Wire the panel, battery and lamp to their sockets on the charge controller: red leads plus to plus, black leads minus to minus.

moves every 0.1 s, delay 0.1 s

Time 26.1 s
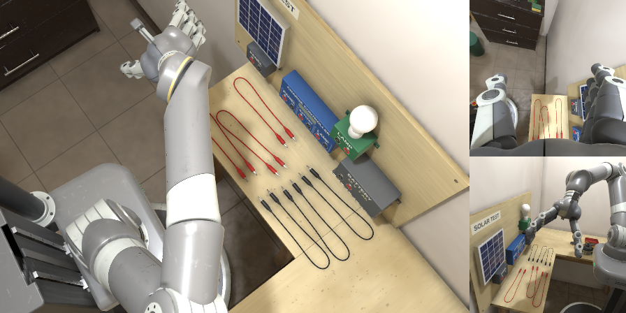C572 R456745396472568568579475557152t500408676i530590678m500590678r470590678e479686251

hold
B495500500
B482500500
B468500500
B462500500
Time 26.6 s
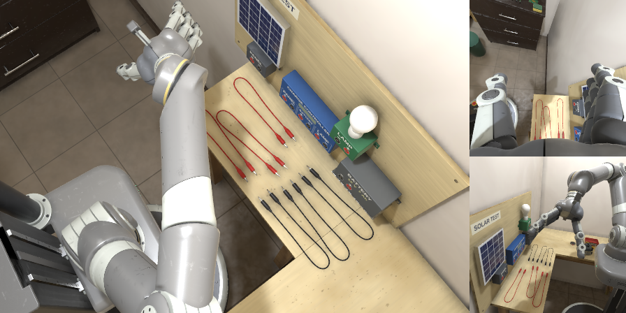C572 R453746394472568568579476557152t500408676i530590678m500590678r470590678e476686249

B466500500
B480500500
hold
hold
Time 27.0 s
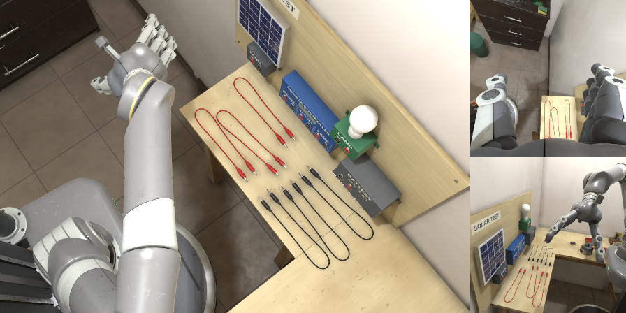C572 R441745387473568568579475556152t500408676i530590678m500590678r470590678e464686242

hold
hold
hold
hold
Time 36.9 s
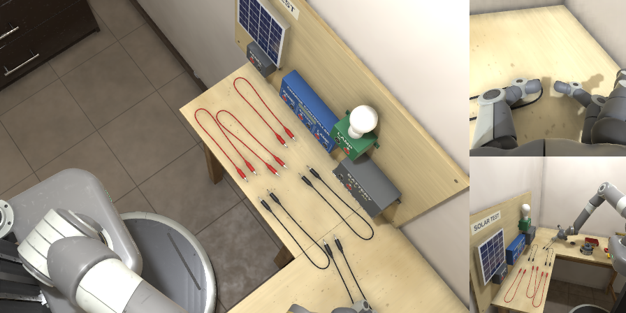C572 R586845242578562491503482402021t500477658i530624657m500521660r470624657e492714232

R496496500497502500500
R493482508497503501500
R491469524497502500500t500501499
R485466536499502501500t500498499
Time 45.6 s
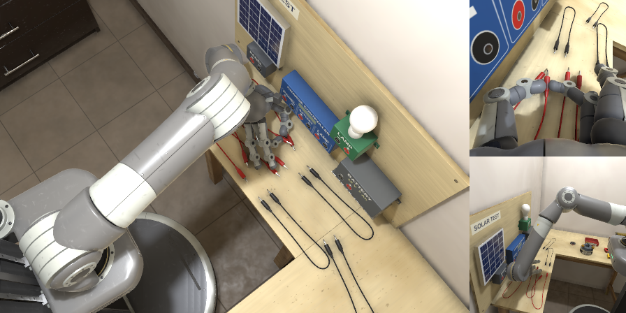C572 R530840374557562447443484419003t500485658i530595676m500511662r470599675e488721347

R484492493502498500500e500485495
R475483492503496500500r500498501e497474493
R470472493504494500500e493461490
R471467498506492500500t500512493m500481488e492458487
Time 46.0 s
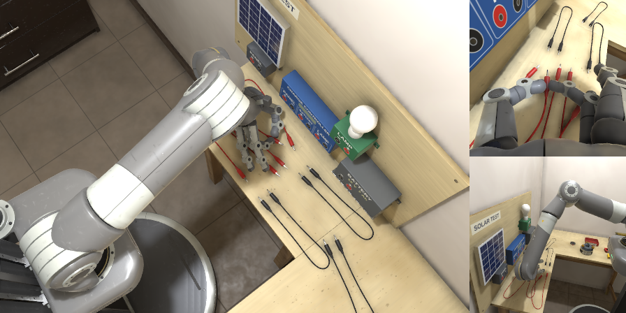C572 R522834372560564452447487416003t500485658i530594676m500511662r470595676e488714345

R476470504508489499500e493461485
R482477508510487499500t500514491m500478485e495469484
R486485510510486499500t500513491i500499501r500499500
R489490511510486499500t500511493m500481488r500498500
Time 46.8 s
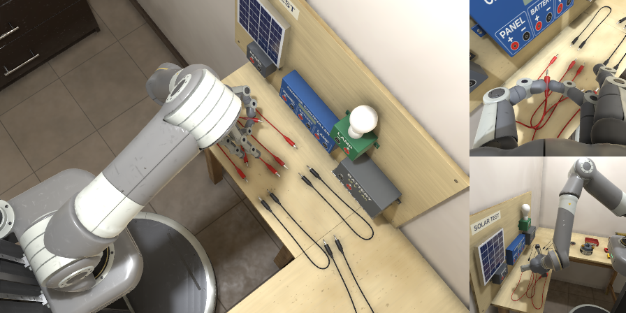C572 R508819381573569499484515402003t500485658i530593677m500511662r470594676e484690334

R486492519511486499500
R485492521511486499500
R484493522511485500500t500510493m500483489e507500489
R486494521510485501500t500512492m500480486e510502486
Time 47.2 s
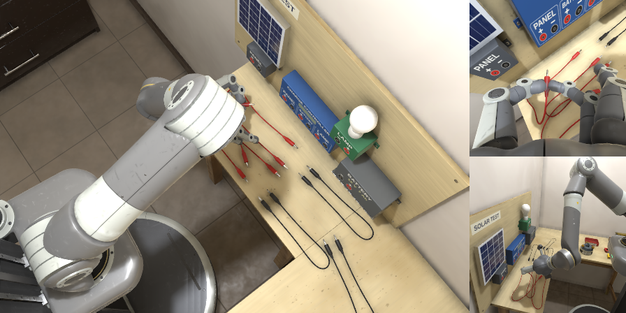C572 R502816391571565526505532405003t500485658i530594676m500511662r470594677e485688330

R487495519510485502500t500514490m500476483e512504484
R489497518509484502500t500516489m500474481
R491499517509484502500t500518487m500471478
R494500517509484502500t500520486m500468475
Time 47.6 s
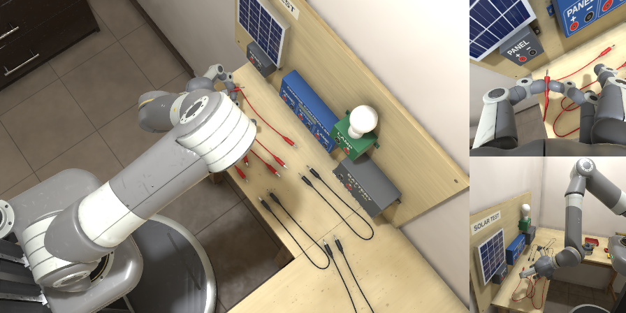C572 R496814400561561550525545414003t500485658i530594676m500511662r470594677e489689323

R498501517509484503500t500521485m500467474
R503502519509485503500
R510503521508486502500m500467473
R514504519506488501500
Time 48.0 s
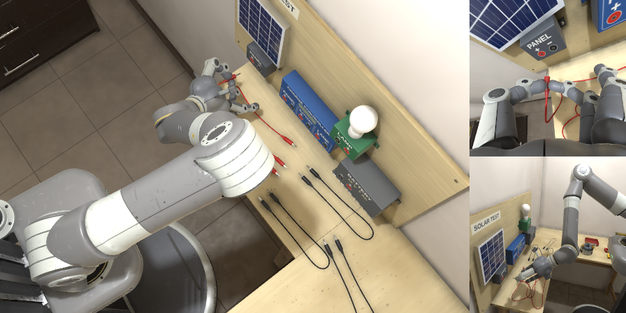C572 R495814407547556568540555427003t500485658i530594676m500511662r470594677e496695314

R515504514504492501500
R513503509503496500500
R508502504
Rt500520485i500499501m500468475
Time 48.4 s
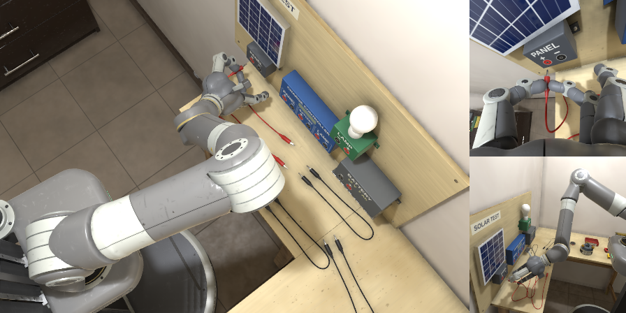C572 R500815414538551577548561437003t500485658i530594676m500511662r470594677e501700309

Rt500517488i500496502m500473480r500496501
R500500500t500513491i500493503m500478485r500494502
Rt500510493i500495502m500483489
Ri500499500r500501500
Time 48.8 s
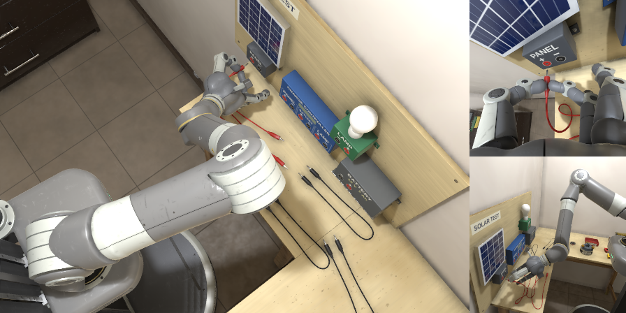C572 R501815415538551577548561437003t500485658i530590678m500511662r470590678e501700308

Ri500503499r500503499
hold
R501499501500500501500i500504499r500503499
R503498503500501502500
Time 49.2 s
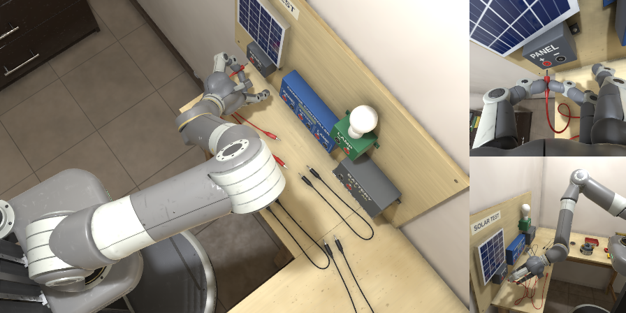C572 R501815415537551577548561437003t500485658i530592678m500511662r470592677e501700309

R504498504
R505499504
R505500503
R504500503
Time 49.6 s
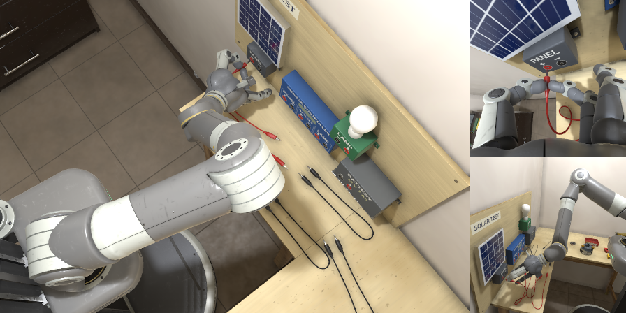C572 R502815416537552577546562436003t500485658i530594677m500511662r470594677e501700309

R503500502
R502500502
R502500501
R501500501
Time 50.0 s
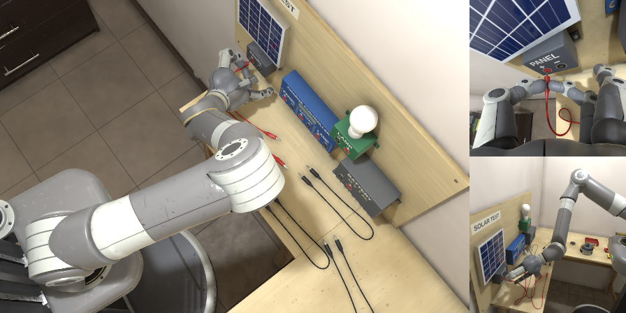C572 R504815417537552577546562436003t500485658i530594677m500511662r470594677e501700309

hold
hold
R503500503
R506500505
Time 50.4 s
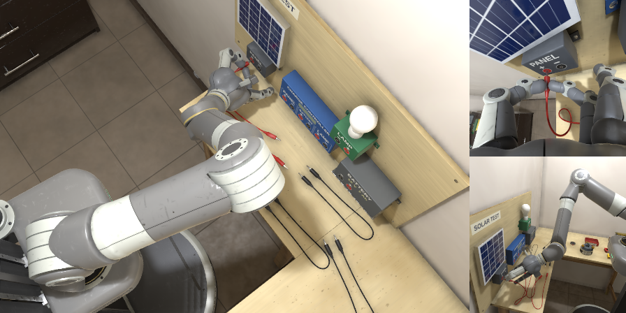C572 R504815417537552577546562436003t500485658i530594677m500511662r470594677e501700309

R508500506t500512492i500501499m500479486
R508499506t500514490m500476483
R507499505t500516489m500473481
R506500505t500518487m500471478
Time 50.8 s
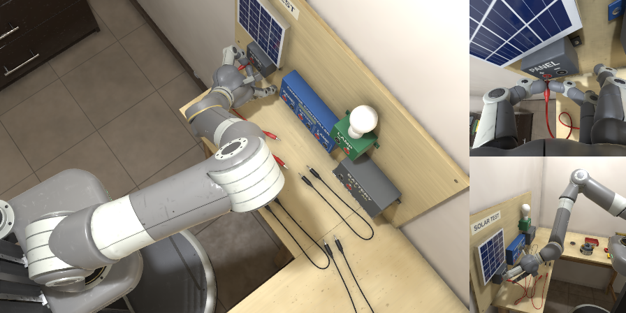C572 R507815419537552577546562436003t500485658i530594676m500511662r470594677e501700309

R505500505t500520486m500468475
R505500504t500521485m500467473
R505500504
hold
hold
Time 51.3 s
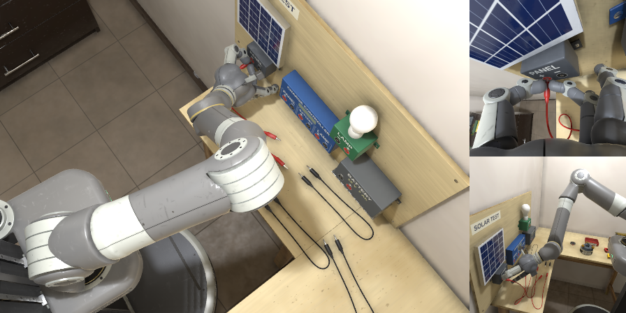C572 R507815420537552577546562436003t500485658i530595676m500512662r470594677e501700309

R502501501t500511493m500481488
R500501499t500500499m500499500
R497502497t500498500m500501500
R495502496t500497500m500503500
R491502493t500496500m500505500
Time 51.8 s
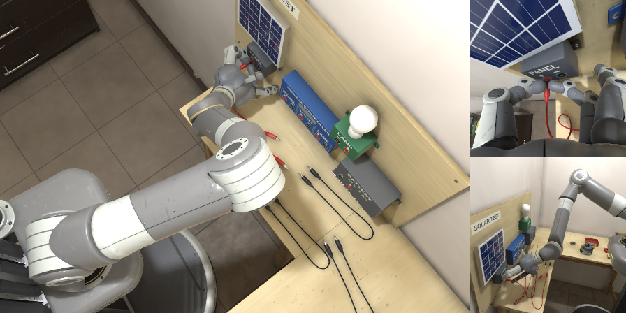C572 R507815419537552577547561436004t500484658i530595676m500511662r470594677e501701309

R489502492t500494500i500508496m500507500r500509496
R491502495500500499500i500517491m500505499r500517491
R493503498t500498500i500517490m500502499r500517490
R495504500t500501500i500516489m500500499r500515490
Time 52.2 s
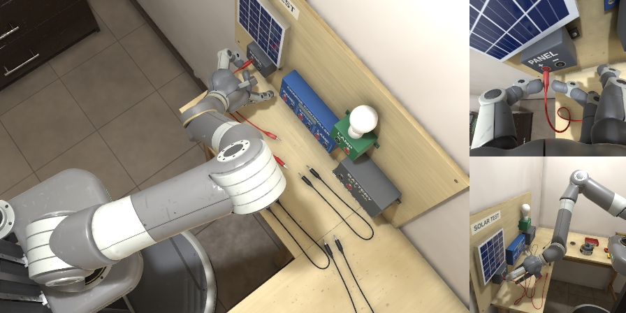C572 R503816416538552577547561436016t500479658i530603672m500518662r470603673e502701309

R497504501t500502500i500514490r500513490
Rm500500499r500511491
Ri500506495r500508494
hold
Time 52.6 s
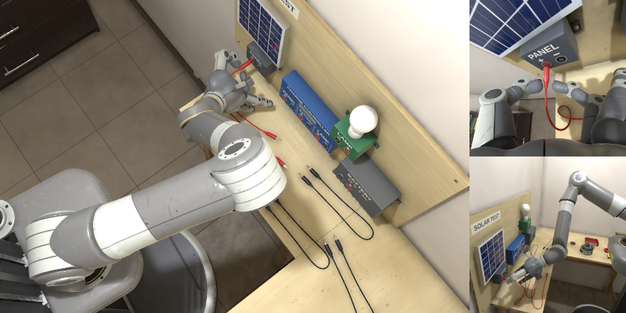C572 R502817417538552577547561436015t500480658i530622659m500518660r470620661e502703310

hold
Rt500505500m500495500
hold
Rt500505500m500495500
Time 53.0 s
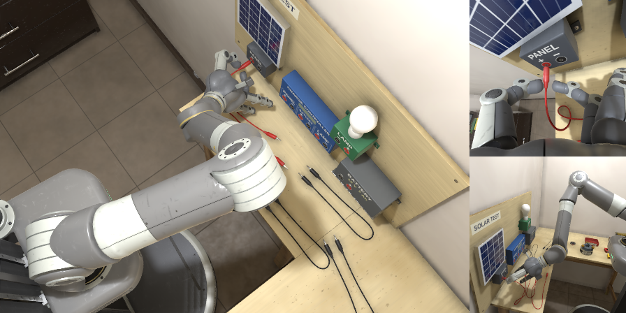C572 R502817417538552577547561436014t500480658i530621660m500518660r470624657e502703310

Rt500499500m500495500
Rm500495500
Rm500495500
Rt500505498i500503497m500494497r500499501
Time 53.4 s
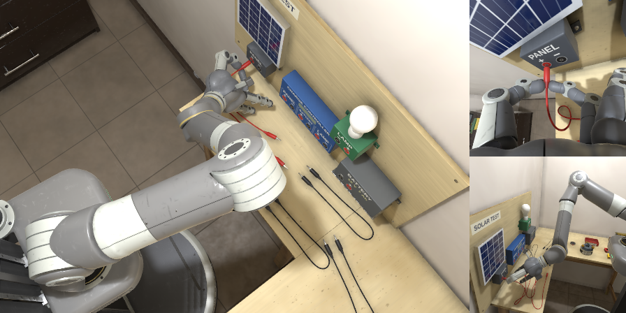C572 R502817417538551577547561436004t500483658i530621660m500511660r470624657e502703310

Rt500513493i500499500m500483489r500494505
Rt500516491i500495504m500481486r500493506
Rt500514492i500493505m500482487r500492506
Rt500514492i500495504m500481487r500492506
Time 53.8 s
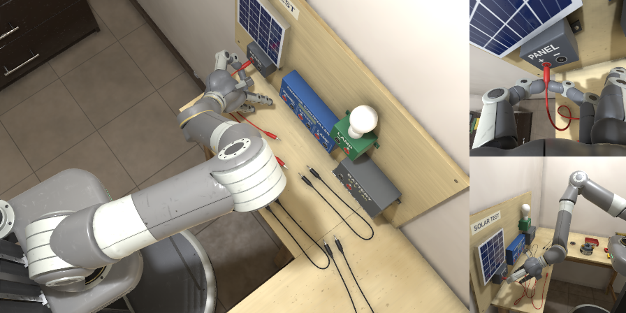C572 R502817417538551577547561436002t500484658i530616664m500509660r470620661e502703310

R501500500i500497502m500480486r500492506
Rt500515491i500499500m500479486r500492505
Rt500516490m500477484r500492505
R502500501t500518488i500496502m500474481r500492505
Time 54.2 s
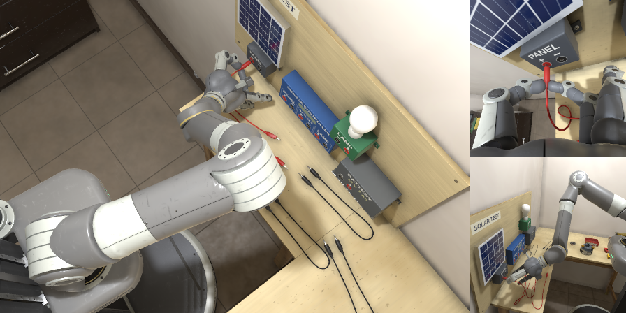C572 R502817417538552577547561436001t500485658i530608670m500509661r470610668e502703310

R503500502t500520487i500493504m500471478r500492505
R505500503t500522485i500492504m500469475r500492504
R507500504i500494503m500468474r500495502
R509499504i500495502m500470477r500497501
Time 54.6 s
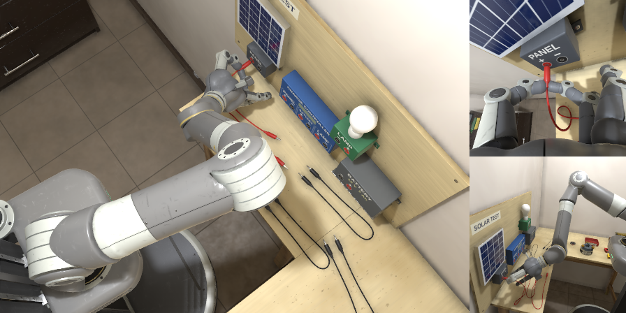C572 R502817417537552577547561436000t500487657i530602673m500507659r470600674e502703310

R510498505i500495502r500496501
R511498505t500520488
R511498505i500497501r500498501
R510499504e498497503
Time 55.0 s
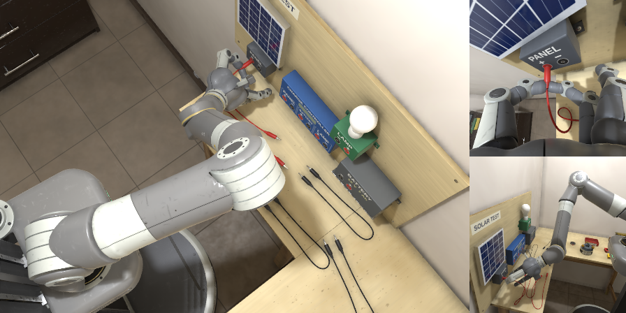C572 R502817418537552577547561436000t500487656i530596675m500507658r470595676e502703310

Re498497502
hold
R509498503
hold
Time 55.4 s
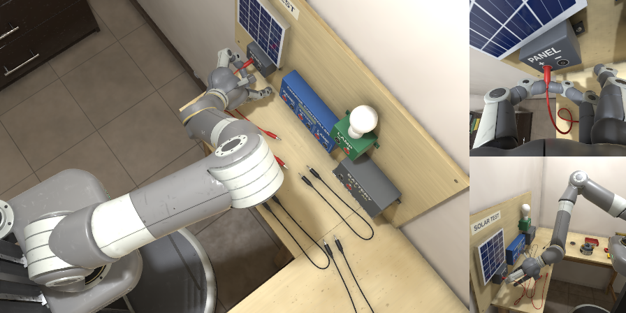C572 R503818419537552577547561436000t500487656i530594676m500507658r470594676e501703311

R506499502t500517489i500503499m500474481r500503499
R502500499t500506496i500513494m500488492r500514492
R499501498t500494501i500525485m500507500r500521487
Rt500490502m500514502r500521486
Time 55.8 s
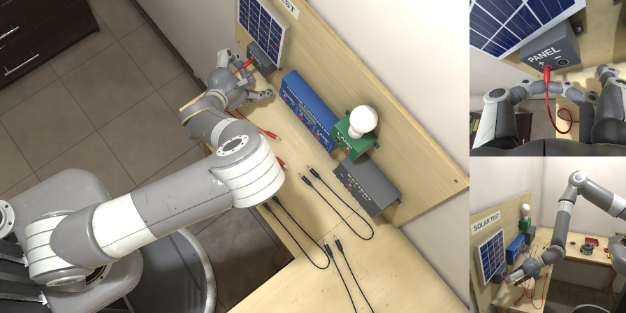C572 R503818418538552577547561436000t500486657i530603673m500507658r470603672e502703311

Rt500489502i500516489m500516502
Rt500491501i500509492m500510502r500508494
R493497496499500500500t500497500m500503500r500505496
R484491486498501499500r500504497
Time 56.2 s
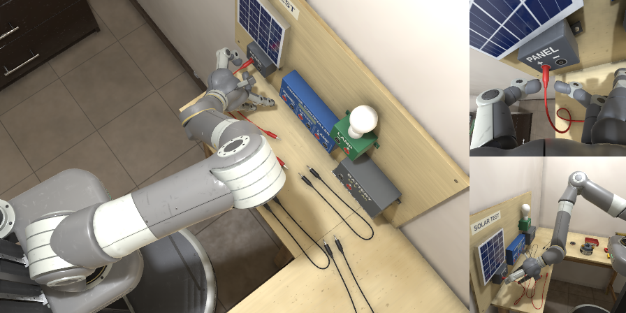C572 R503818418538552577547561436023t500476658i530623658m500522660r470620660e502703311

R476480480498501499500t500501500r500504497
R471470478498502499500i500501500
R476469480495504498500
R487478482490507496500
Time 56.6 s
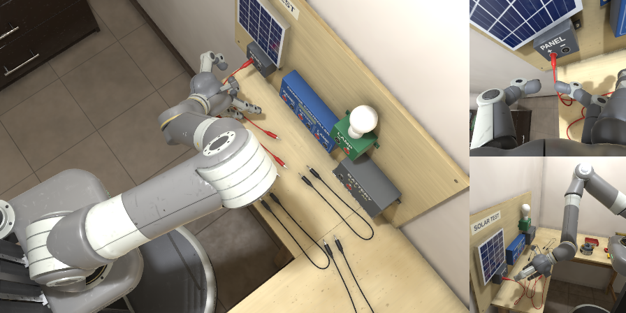C572 R492808409540554574546558432022t500476658i530626656m500522660r470625656e497693310

R500491484486509495500
R513504486485510495500
R523514486485511495500
R529520483485512494500
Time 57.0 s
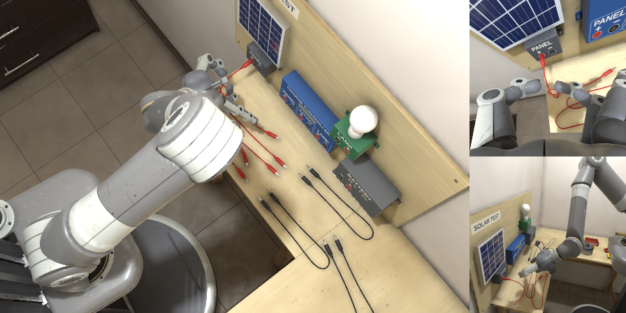C572 R494806402553564556540540417022t500476658i530625657m500522660r470625656e484679316

R531521480485512493500
R530519478486511493500
R526516477486512494500
R522514479485512494500
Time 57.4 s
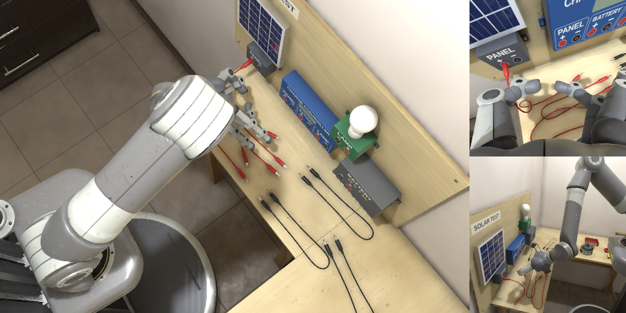C572 R507815392567567532527517405022t500476658i530625657m500522660r470625656e481681326

R518516482485512494500
R518522484486513494500e500525529
R519530486487512495500e504535530
R519539489488510496500e506542529
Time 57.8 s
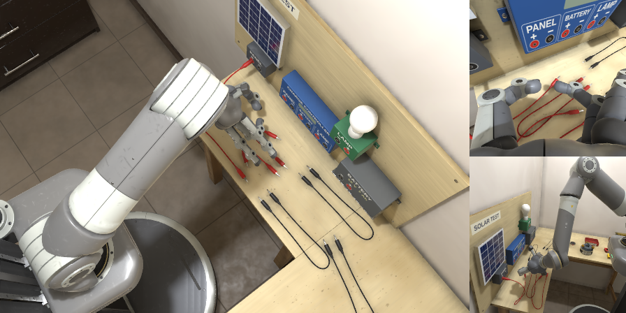C572 R515823383575566504510495401022t500476658i530625657m500522660r470625656e479688337

R515539493491507497500e506541524
R510531496495504498500e505533516
R505520498
hold
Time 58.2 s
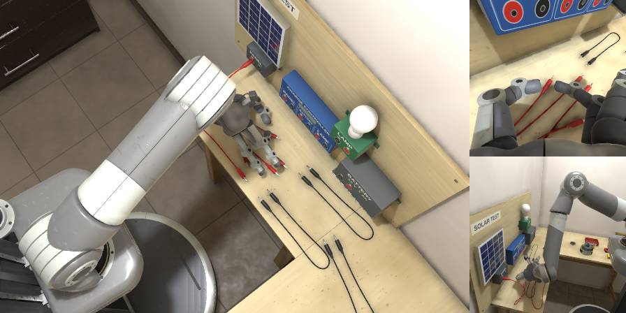C572 R521838380577563490501483401022t500476658i530625657m500522660r470625656e482704347

R500501500
hold
hold
R501501500
R501503500501501499500
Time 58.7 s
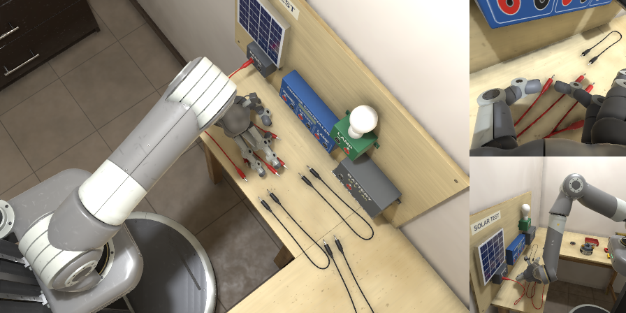C572 R521839380577563490501484401022t500476658i530625657m500522660r470625656e482706348

R502505499
R502505499
R502505499
R501505499
